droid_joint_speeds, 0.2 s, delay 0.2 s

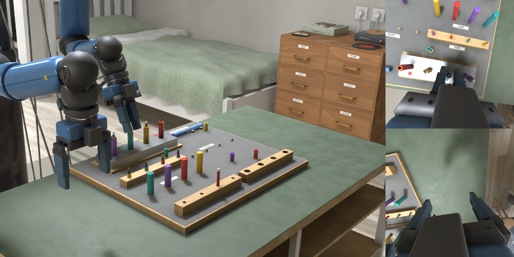R joints -4 30 78 -1 -108 4, 610 -186 976, 0 0 -100, 0 -100 0, 94. L joints -19 -20 127 -8 -83 18, 396 132 939, 42 0 -91, 0 -100 0, 22. Torso joints 772. Base. Camera 1453 -784 1474, -63 69 -36, 73 68 3

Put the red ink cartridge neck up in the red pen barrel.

[0.00, -0.01, 0.03, 0.00, -0.01, 0.00, 0.00, 0.22, 0.58, -0.47, 0.09, -0.09, -0.22, 0.77, 0.000, 0.000, 0.000, 0.00]
